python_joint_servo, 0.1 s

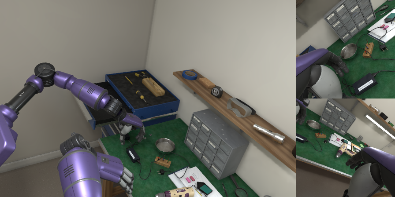R joints 116 8 -83 105 73 -99 95, 657 94 259, 0 0 -100, 100 0 0, 168, tips 26 -18 216, 37 182 218, 7 183 219, -22 184 213, -49 181 180. L joints -45 125 48 99 76 -58 64, 871 540 130, -2 1 -100, -96 -29 2, 93, tips 26 -22 218, 42 -142 219, 11 -142 219, -17 -70 116, -38 -68 105. Torso joints 324. Camera 525 -687 1290, 27 80 -53, 96 -23 14
right.servo_j([2.018, 0.145, -1.449, 1.839, 1.266, -1.724, 1.650])
right.gripper.move(0.168)
right.move_thumb(0.026, -0.018, 0.216)
right.move_index(0.037, 0.182, 0.218)
right.move_middle(0.007, 0.183, 0.219)
right.move_ring(-0.022, 0.184, 0.213)
right.move_little(-0.049, 0.181, 0.180)
left.servo_j([-0.792, 2.189, 0.840, 1.721, 1.323, -1.010, 1.120])
left.gripper.move(0.093)
left.move_thumb(0.026, -0.022, 0.218)
left.move_index(0.042, -0.142, 0.219)
left.move_middle(0.011, -0.142, 0.219)
left.move_ring(-0.017, -0.070, 0.116)
left.move_little(-0.038, -0.068, 0.105)
torso.move(0.324)

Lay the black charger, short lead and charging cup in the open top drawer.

right.servo_j([2.019, 0.145, -1.447, 1.837, 1.268, -1.724, 1.648])
left.servo_j([-0.841, 2.230, 0.845, 1.717, 1.274, -0.972, 1.202])
left.move_index(0.041, -0.142, 0.219)
left.move_little(-0.037, -0.069, 0.105)
